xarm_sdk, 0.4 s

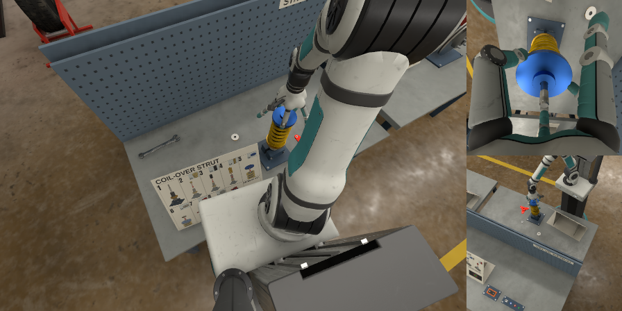R 412 -188 314, 0 0 -100, 81 -59 0, 89, tips 0 -53 147, 95 -31 143, 31 43 147, -30 42 147, -90 -29 144. Base. Head -19 64. Camera 0 166 983, 42 -14 -90, -32 -95 0
arm.set_servo_cartesian([412.3, -188.1, 314.2, 180.0, 0.0, 54.1])
arm.set_gripper_position(477)
arm.move_thumb(0.0, -52.7, 146.6)
arm.move_index(95.5, -31.1, 142.9)
arm.move_middle(31.1, 42.8, 146.5)
arm.move_ring(-30.1, 41.8, 146.6)
arm.move_little(-89.9, -29.3, 144.5)
base.move(0.0, 0.0, 0.0)
head.move(-18.8, 63.7)

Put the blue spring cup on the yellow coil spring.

arm.set_servo_cartesian([411.9, -188.2, 315.7, 180.0, 0.0, 54.1])
arm.set_gripper_position(494)
arm.move_thumb(0.0, -54.7, 146.9)
arm.move_index(96.5, -31.1, 142.9)
arm.move_middle(32.7, 43.8, 146.7)
arm.move_ring(-30.2, 42.9, 146.5)
arm.move_little(-90.5, -29.3, 144.6)
base.move(0.0, -0.1, 0.0)
